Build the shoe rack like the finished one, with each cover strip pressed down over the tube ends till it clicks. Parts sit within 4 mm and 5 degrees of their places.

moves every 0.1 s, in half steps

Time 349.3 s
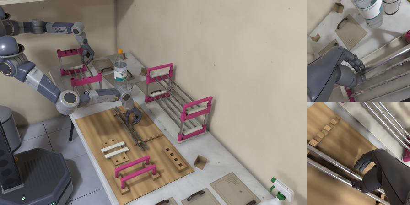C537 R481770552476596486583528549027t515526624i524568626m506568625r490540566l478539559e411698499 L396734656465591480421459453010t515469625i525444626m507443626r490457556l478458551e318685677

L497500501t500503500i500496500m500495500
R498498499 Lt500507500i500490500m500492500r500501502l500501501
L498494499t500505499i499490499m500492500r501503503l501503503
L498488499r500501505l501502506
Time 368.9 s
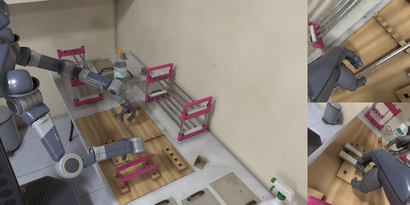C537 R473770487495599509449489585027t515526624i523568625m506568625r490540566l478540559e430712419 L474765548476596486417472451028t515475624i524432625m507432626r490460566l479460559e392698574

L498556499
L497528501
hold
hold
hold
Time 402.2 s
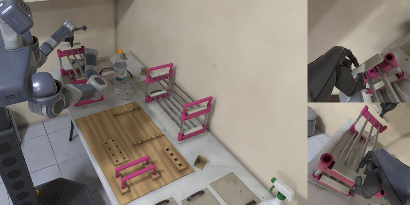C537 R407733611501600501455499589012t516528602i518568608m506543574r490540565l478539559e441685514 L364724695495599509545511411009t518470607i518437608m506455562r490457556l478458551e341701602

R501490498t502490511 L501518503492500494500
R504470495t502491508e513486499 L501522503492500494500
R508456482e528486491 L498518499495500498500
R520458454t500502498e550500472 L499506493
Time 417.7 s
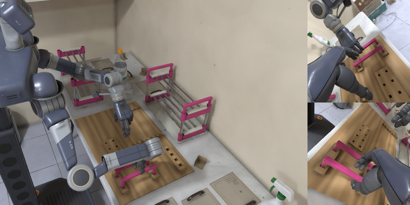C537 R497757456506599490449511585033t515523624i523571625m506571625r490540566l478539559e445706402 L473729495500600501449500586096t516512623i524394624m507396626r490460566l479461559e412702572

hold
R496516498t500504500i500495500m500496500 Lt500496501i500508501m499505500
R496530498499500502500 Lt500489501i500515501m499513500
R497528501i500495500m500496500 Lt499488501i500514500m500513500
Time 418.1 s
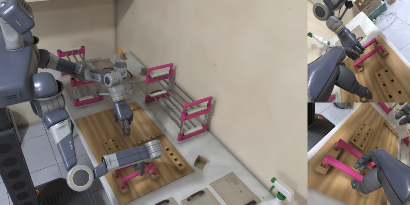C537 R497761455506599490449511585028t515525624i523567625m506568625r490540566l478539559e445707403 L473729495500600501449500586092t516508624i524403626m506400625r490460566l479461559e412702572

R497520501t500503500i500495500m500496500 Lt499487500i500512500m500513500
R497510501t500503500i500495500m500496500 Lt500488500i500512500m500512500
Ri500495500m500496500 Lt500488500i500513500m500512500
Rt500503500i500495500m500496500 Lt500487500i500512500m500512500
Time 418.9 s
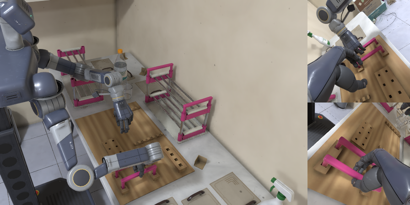C537 R497763456505599490449511585017t515527625i524559626m506559626r490540566l478539559e445708404 L473729495500600501449500586038t515480624i524428625m506427625r490460566l479461559e412702572

Rm500494500 Lt500500499m500501500
Rt501507499i500498500m500498499 Lt500493499i499504499m500502499r500499499l500500499
Rt501515497i499494499m500497498r500501498l501500499 L498500499t500499500i500501500m500501500r500499500l500500501
Rt502521494i499492498m499495496r500500497l501500497 L501506494t501493499i500503499m500503499r500500499l500500499
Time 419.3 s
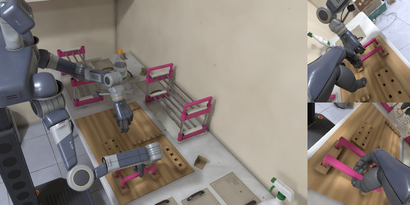C537 R497763456505599490449511585015t515529624i524558625m507558626r490540565l479539559e445708404 L473729495500600500449500586032t515477624i523431625m506429624r490460566l479461559e412702572

R498496499i499492497m499492495r500500497 L506512487t500501501i500498501m500500501r500500501l500500501
R498480499i498490497m499490495r500500497 L507514484
R498462499t501517495r500500497l500500498 L508514482
R502452495r500500497l500501498 L509516480
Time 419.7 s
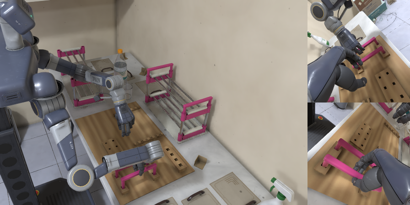C537 R497760455505599490449511585013t515530624i523558626m506558625r490540562l479539556e445707403 L475732491500600501449499586033t515477625i524429626m506429625r490460566l478461560e413702570

R508450482r500500497l500501498 L511520476
R523464458e515472485 L514524473
R537480431r500501497l500501498e518468484 L515526472
R546494415e520468489 L515524472
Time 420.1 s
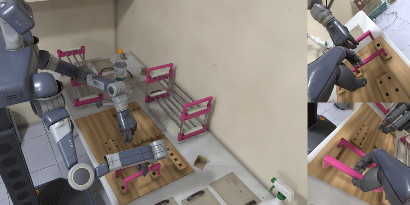C537 R503752446505599490449511585013t515530624i523558626m506558625r490540559l479541553e448702400 L478738486500600501449499586034t515478625i523429626m506429625r490460566l478461560e415702564

R549500414e524468495 L515524472
R540506428r499501499l500501498 L515524472
R527508449 L515526472
R511506474 L514526473
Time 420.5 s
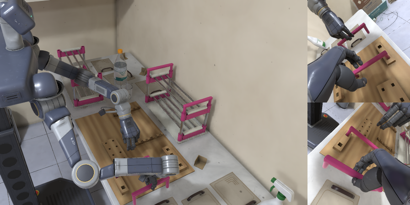C537 R512754431505599491449511586013t515530624i523558626m506558625r490542557l478542551e452697400 L482744479500600501449499586034t515478625i523429626m506429625r490460566l478461560e418702558

R501500492r500502499 L512524473
L512524473
L511526474
L512524477
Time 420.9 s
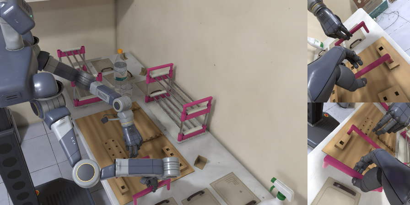C537 R512754430505599490449511585013t515530624i523558626m506558625r490543556l478542551e452697400 L485749474500600501449499586034t515478625i523429626m506429625r490460566l478461560e419702551

L511522481
L506520485
L502518490
L501518494
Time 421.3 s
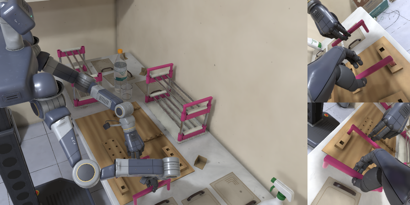C537 R512754429505599490449511585013t515530624i523558626m506558625r490543556l478542551e452697400 L488754470500600501449499586034t515478625i523429626m506429625r490460566l478461560e420701546

L500516496
L498510499
hold
L497498501
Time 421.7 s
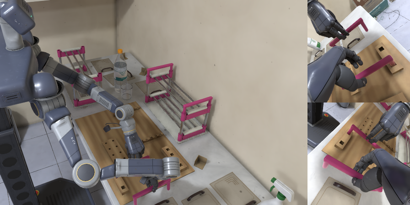C537 R512754430505599490449511585013t515530624i523558626m506558625r490543556l478542551e452697400 L488757469500600501449500586034t515478625i523429626m506429625r490460566l478461560e420702545

hold
Le506492501
Le509484504
Le512480507
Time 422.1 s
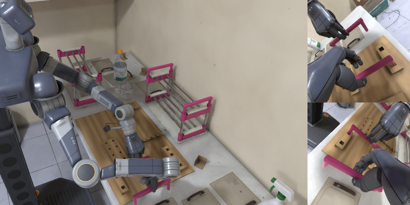C537 R512754430505599490449511585013t515530624i523558626m506558625r490543556l478542551e452697400 L488757469500600501449500586034t515478625i523429626m506429625r490460566l478461560e421700546

Le512480507
hold
Rt501517495i499490496m499491497
hold
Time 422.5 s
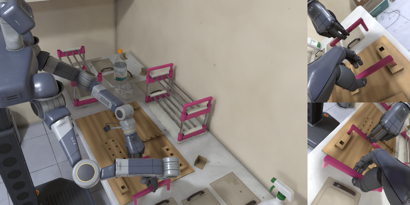C537 R512754430505599490449511585013t515530624i524557625m506558626r490543556l478542551e452697400 L488757469500600501449500586034t515478625i523429626m506429625r490460566l478461560e422698547

hold
L501510503t500494500i500506500m500505500
L502522505498498499500
L500528504t500494500i500507500m500505500
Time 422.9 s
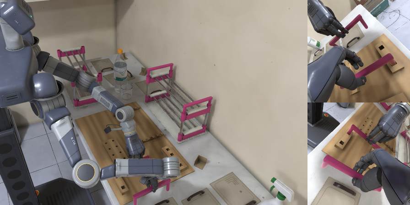C537 R512754430505599490449511585013t514530624i524557625m506558626r490543556l478542551e452697400 L489760469500600500449500586024t515473625i523434626m506434625r490460566l478461560e422699546

L498526504t500494500i500507500m500505500
L497514501t500495500i500507500m500505500
Lt500495500i500507500m500505500
Lt500499499i500502499m500506499
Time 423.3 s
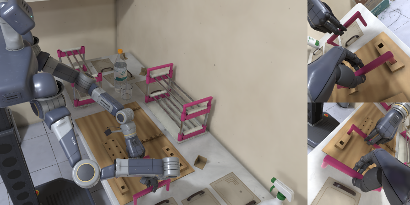C537 R512754430505599490449511585013t514530624i524557625m506558626r490543556l478542551e452697400 L489763470500600500449500586016t515469625i524439627m506438626r490460566l478461560e421700545

Lm500503500
Lt501490498i499506498m500502499r500500499l500500499
Lt501483496i499509498m500504498r500500497l501500497
Lt502479493i498511497m500507496
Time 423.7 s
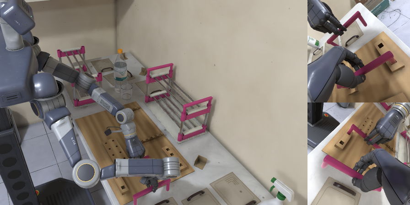C537 R512754430505599490449511585013t514530624i524557625m506558626r490543556l478542551e452697400 L489763470500600500449500586014t515468625i524440626m507439626r490460565l479461558e421700545

Lt502481493i498512496r500500497
Lm499508496r500500497l501500497
L497496501
L497480501r500500497
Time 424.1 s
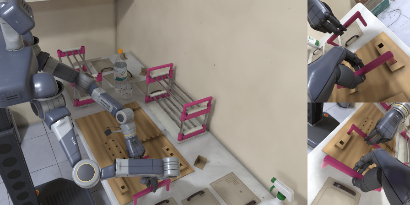C537 R512754430505599490449511585013t514530624i524557625m506558626r490543556l478542551e452697400 L489763470500600500449500586013t515468624i524440626m506440625r491460561l479461555e421700545

L497462501r500500497l500500498
L492448508500498500500
L487444520500494500500r499499497l500499498e505484537
L474448545500484500500e494492563
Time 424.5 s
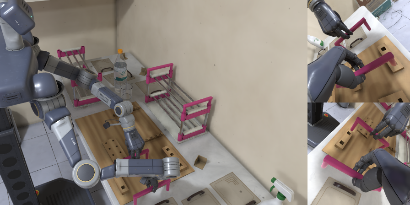C537 R512754429505599490449511585013t514530624i524557625m506558626r490543556l478542551e452697400 L488752472501600500445501584013t515468624i524441626m506440625r490459558l479460553e422698551

R496494505 L461454568500474500500
R488480517 L450458583499468502500t502481494r500499499l500499499
R478464534 L447462590499466502500
R463462558e487508494 L447462590502464501500e451516577
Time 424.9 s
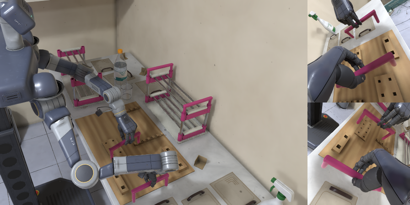C537 R509749435506599490449511585013t514530624i524557625m506558626r490543556l478542551e451697399 L478743491501600499427501568013t515468624i524441626m506440625r490459557l478459552e414701570

R450468578502500501500e484516497 L447462590502464501500r500499499l500499499e449512567
R445474589e487520505 L447462590501466503500e445514561
R444474591502502501500e491520511 L447462590501466503500e441512555
R444474591e496520514 L446462592501464503500e440512548
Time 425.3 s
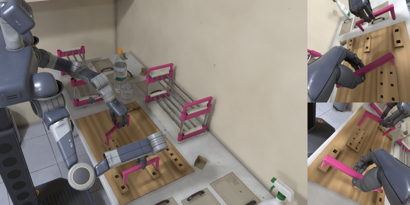C537 R498743454505599491450510586013t514530624i524557625m506558626r490543556l478542551e448701399 L467735510501600499412501547013t515468624i524441626m506440625r490458556l478458551e401704584

R444474591504502502500e502518516 L446462592502464501500e439510543
R442476592e509516519 L447464590502466501500e438508541
R444474593t502517495i498490496m500491495 L449464591501466503500e440504537
R444474591502500501500 L449462591501464503500e440504532
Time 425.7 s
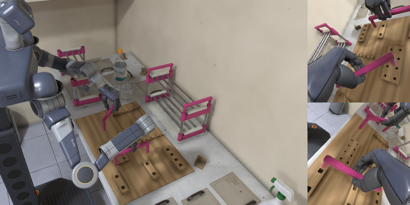C537 R486738474504600492450509586013t514529624i524557625m506558626r490543556l478542551e449704403 L456727530500600499402501522013t515468624i524441626m506440625r490458556l478458551e387706593

R444474591504502502500 L448462593502464501500e440502528
R443474590 L446462592502464501500e439500525
R444474591 L447462590499466502500e439498523
R444476591502500501500 L447462590499466502500e441494520
